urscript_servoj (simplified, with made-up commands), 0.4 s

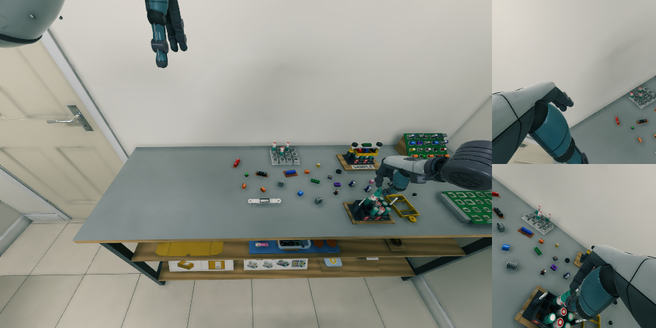R joints 66 94 -61 124 54 -47 44, 564 -488 159, 1 -6 -100, 100 2 1, 4, tips 22 40 152, 25 73 154, 9 55 79. L joints 111 42 -50 113 69 -111 57, 655 159 553, 0 0 -100, -100 0 0, 119, tips 21 14 152, 30 -130 154, 6 -130 154. Torso joints 495. Base. Camera 187 -1 646, 72 -1 -70, -2 -100 0
right: servoj([1.1526, 1.6380, -1.0620, 2.1646, 0.9502, -0.8236, 0.7716])
right: rq_move(247)
right: set_thumb([0.022, 0.040, 0.152])
right: set_index([0.025, 0.073, 0.154])
right: set_middle([0.009, 0.055, 0.079])
left: servoj([1.9344, 0.7356, -0.8722, 1.9729, 1.2062, -1.9434, 0.9995])
left: rq_move(0)
left: set_thumb([0.021, 0.014, 0.152])
left: set_index([0.030, -0.130, 0.154])
left: set_middle([0.006, -0.130, 0.154])
set_torso([0.495])
set_base([0.000, 0.000, 0.0000])

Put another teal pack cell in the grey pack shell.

right: servoj([1.1413, 1.6509, -1.0726, 2.1650, 0.9446, -0.8077, 0.7824])
right: rq_move(255)
right: set_thumb([0.024, 0.054, 0.148])
right: set_index([0.027, 0.059, 0.150])
left: servoj([1.9353, 0.7359, -0.8720, 1.9742, 1.2062, -1.9444, 0.9999])
set_base([0.000, 0.000, 0.0003])
